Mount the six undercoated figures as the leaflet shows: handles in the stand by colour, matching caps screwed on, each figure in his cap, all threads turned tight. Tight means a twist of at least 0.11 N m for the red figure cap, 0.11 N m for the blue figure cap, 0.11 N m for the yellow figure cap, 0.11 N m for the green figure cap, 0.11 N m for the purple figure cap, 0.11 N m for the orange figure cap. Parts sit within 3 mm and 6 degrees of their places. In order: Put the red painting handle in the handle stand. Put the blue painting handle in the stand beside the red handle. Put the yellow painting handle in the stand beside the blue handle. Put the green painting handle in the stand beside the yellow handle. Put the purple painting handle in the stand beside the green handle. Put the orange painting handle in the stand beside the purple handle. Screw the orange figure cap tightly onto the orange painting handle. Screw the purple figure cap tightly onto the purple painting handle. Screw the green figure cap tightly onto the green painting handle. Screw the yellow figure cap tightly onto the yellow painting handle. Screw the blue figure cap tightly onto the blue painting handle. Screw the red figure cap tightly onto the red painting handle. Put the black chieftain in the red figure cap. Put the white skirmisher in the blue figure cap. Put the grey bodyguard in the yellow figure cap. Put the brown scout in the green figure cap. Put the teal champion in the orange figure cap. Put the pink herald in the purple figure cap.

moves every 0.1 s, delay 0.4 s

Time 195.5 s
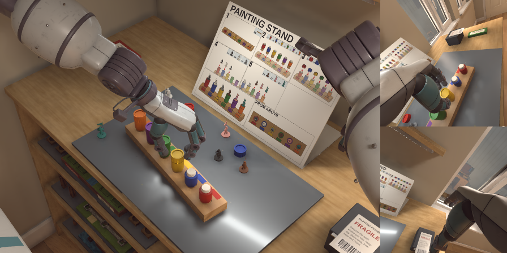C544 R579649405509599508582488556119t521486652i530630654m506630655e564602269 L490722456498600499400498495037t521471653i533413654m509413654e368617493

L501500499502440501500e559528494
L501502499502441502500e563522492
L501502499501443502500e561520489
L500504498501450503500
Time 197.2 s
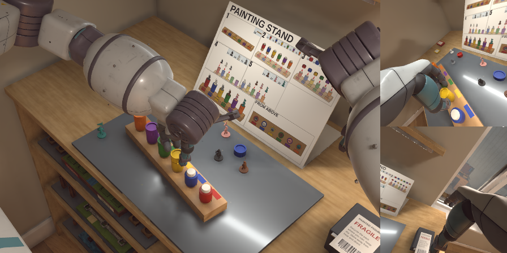C544 R579649405509599508582488556119t521486652i530630654m506630655e564602269 L491723456499600500546500411037t521471653i533413654m509413654e408644485

Lt500501500i500499500m500504500
Lt501491498i500502499m500501499
Lt502478494i499507498m500504497
Lt503473492i498512497m500509496
L500501500500504500500t502480494i498511497m500509496
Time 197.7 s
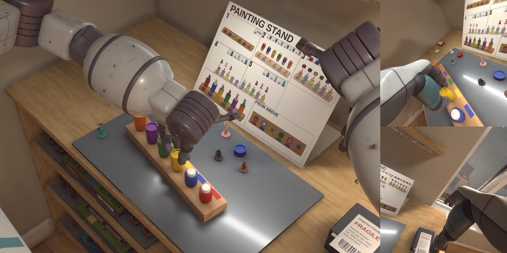C544 R579649405509599508582488556119t521486652i530630654m506630655e564602269 L491723456499600500546500411026t521466654i534420655m509420655e408644485

L500503500500514500500t501480494i498512496m500511496e493491504
L499505500499527500500t501479493i498513496
L499505500499543500500t502475492i498513496m499512496e472476512
L498505500499555500500t503472490i498514496m499513495e459472514
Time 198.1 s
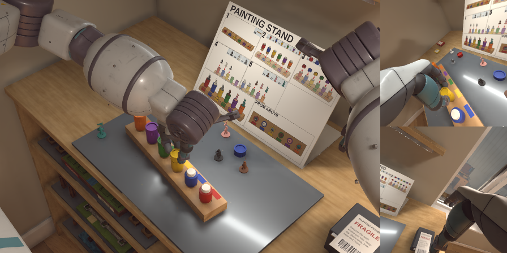C544 R579649405509599508582488556119t521486652i530630654m506630655e564602269 L491723456499600500546500411023t522462653i534419655m509419654e408644485

L498504501499561499500t503471490i498515496m500514495e447470514
L498504501499562499500e440473511
L498504501499561499500e440474507
L498504501499560499500e446475504
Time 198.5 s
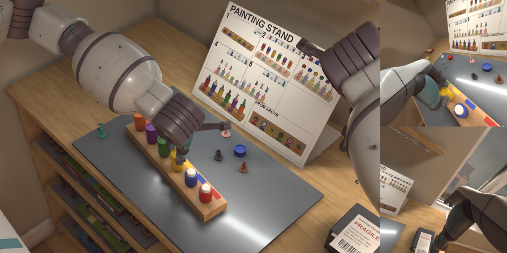C544 R579649405509599508582488556119t521486652i530630654m506630655e564602269 L491724456499600500512500401023t522463653i534420654m509419654e403638488

L498504502498555499500e458475502
L498505501497551499500e474473501
L499504501497544499500e491469501
L500505502498538499500e508464501
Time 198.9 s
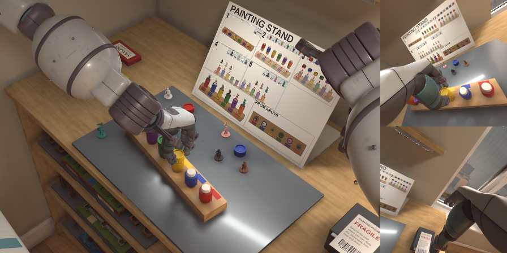C544 R579649405509599508582488556119t521486652i530630654m506630655e564602269 L491724456498600501434499425022t522463653i534421654m509420654e383626493

L500505501498532500500e523460501
L500504501498527500500e531458499
L500505501499522501500e540455496
L500504502499516501500e538461494
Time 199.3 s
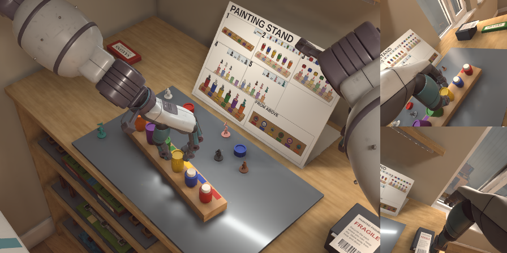C544 R579649405509599508582488556119t521486652i530630654m506630655e564602269 L490724456499600501401499487022t522463653i534421654m509420654e372614494

L500505502500512501500e528476495
L500505502500510501500t503472490i498513495m499513495e510498499
L500505501500512501500
L499505500499515501500
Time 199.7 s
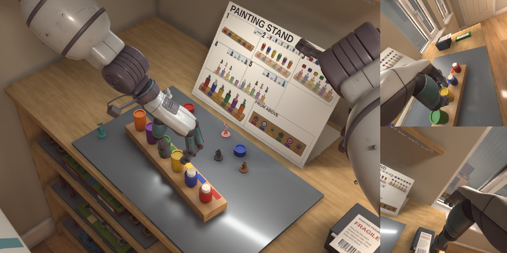C544 R579649405509599508582488556119t521486652i530630654m506630655e564602269 L490724456500600500404500527022t522463653i534421654m509420654e382598493

L499505501499520500500
L499504501499525500500
L500504501499531500500
L501504500499538500500e513532500
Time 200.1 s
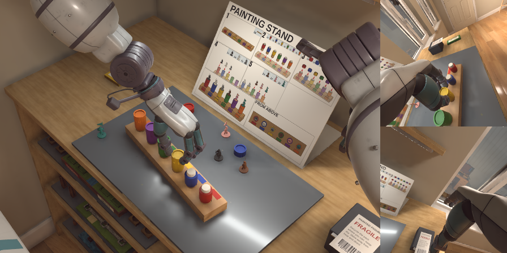C544 R579649405509599508582488556119t521486652i530630654m506630655e564602269 L491724456499600501409499542022t522463653i535421654m509420654e387595492

L501504500499544500500e527527499
L501505499499549501500
L501505499500551501500
L500506498500549501500t501471490i497514496e549510493
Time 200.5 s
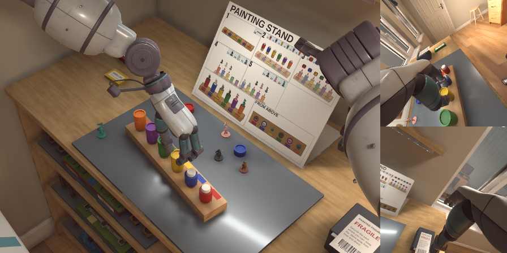C544 R578649405509599508582488556119t521486652i530630654m506630655e564602269 L490724456500600500428499570022t522463653i535421654m509420653e379612494

L500507497500545502500e548505492
L499507496500544502500e547503491
L498508496500544502500e544502491
L497508498501543501500e540500490
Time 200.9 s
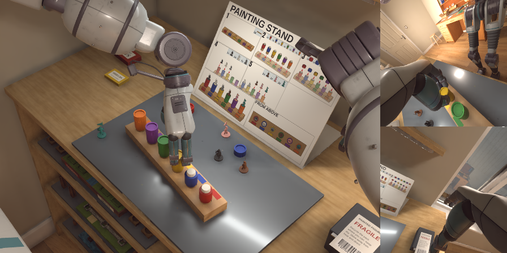C544 R579649405509599508582488556119t521486652i530630654m506630655e564602269 L491724456501600500485500599022t524463653i535420654m509420653e392621493

L498508499501541502500e536499490
L498508499501536502500e530498490
L497508500501530502500e524499492
L497506501501522501500e515498495
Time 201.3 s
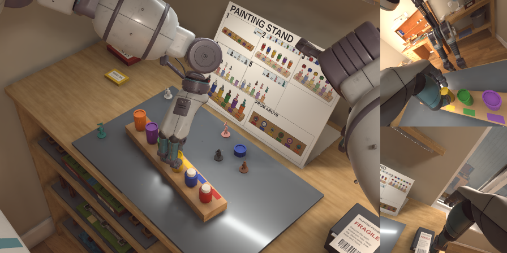C544 R579649405509599508582488556119t521486652i530630654m506630655e564602269 L491724456501600499546501589022t526463653i534420654m508421653e408621490

L497506500500514501500
L498506501500507501500
L498506501
hold
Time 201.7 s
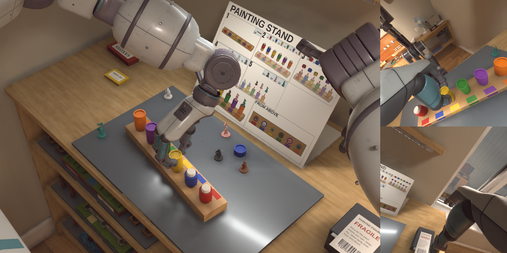C544 R579649405509599508582488556119t521486652i530630654m506630655e564602269 L491725455500600500582500557022t528463653i534419654m508423652e420620486

hold
L500502501t498480494i498510497m500506498
L502499502500500500500t499495499i500502500m500502500
L502499502t500501500i500499500m500499500
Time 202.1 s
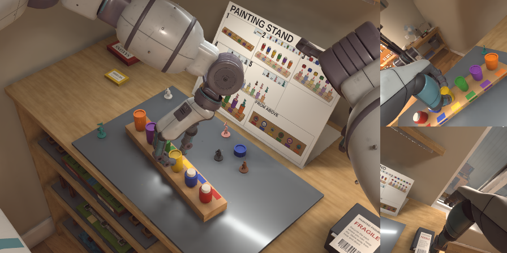C544 R579649405509599508582488556119t521486652i530630654m506630655e564602269 L490725456500600499589500546022t528463653i534419654m508423652e422619486

hold
Lt500500499m500499500
L500499500t500500499i500499500m500499500
L499493499t500503500i500497500m500496500
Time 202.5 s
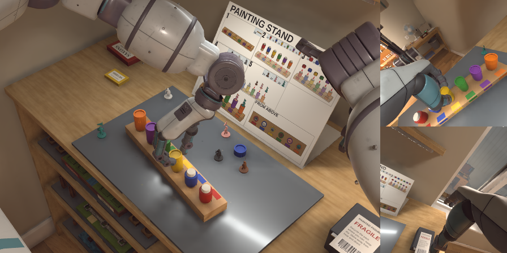C544 R579649405509599508582488556119t521486652i530630654m506630655e564602269 L491725456500600499589500546023t528464653i534418655m508423652e422619486

L498487498t497508500i499493500m501490501
L498486498t495507501m501490502
L498490499t495504500i500498500m501495502e499492500
L499495499500500501500t496501500e501495500
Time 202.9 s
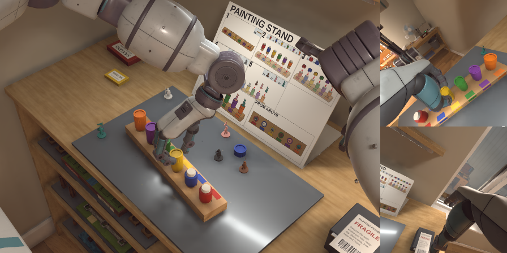C544 R579649405509599508582488556119t521486652i530630654m506630655e564602269 L491724456500600500589500546027t528466653i534417655m508422652e422619486

Li500501500e502498500
Lm500499500
Lm500499500
hold
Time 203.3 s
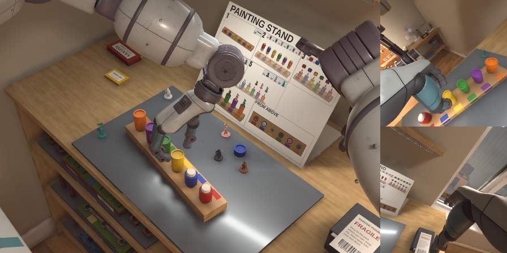C544 R579649405509599508582488556119t521486652i530630654m506630655e564602269 L490719456500600500589500546042t524473654i534410655m509411654e420616486

hold
hold
Le495512501
Le490524501
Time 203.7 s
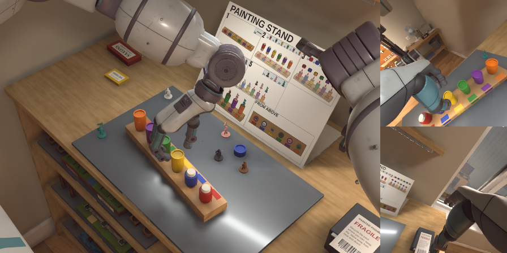C544 R579649405509599508582488556119t521486652i530630654m506630655e564602269 L490719456499600500589501546041t522473653i534411655m509411654e421615486

Le487531501
Le488530500
Le489530499
Le490530498
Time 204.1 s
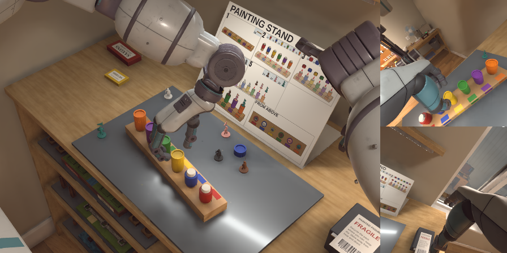C544 R579649405509599508582488556119t521486652i530630654m506630655e564602269 L490718456500600500589500546042t522473653i534411655m509411654e420617486

Le491530497
L500501500e491531496
Le492531495
Le493530494
